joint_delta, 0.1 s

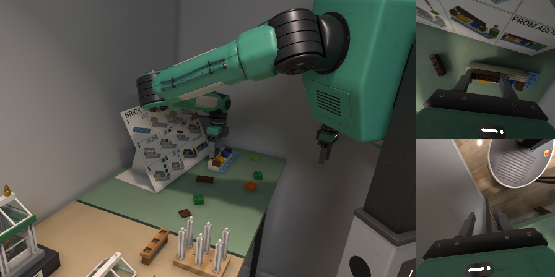R joints -5 22 -25 126 20 -111 5, 350 -197 83, -1 0 -100, -51 86 0, 50. L joints 57 39 -86 95 63 -75 -76, 545 193 67, 0 -1 -100, 71 -70 0, 63. Torso joints 791. Base. Camera -521 694 608, 85 -37 -38, -37 -93 7

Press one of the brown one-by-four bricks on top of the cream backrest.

R501500500500500500500500 L500498500497500501499490 B500500500
